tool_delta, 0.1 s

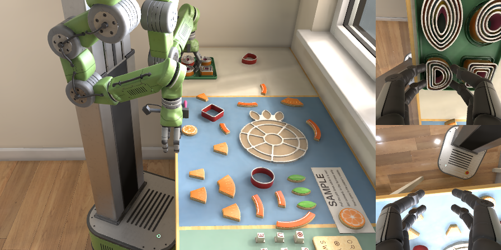R -38 757 923, 0 100 0, 5 0 100, 53, tips 18 -34 146, 18 35 146, -18 35 146, -18 -35 147. L 14 792 1508, 1 100 0, 100 -1 4, 46, tips 19 31 146, 18 -31 146, -18 -31 146, -18 31 146. Base. Camera 825, 1 60 80, 100 -2 0

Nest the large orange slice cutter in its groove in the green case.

R500500500500500500501t500500500i500500500m500499500r500500500 L500500501500500500498t500499500i500501500m500501500r500499500
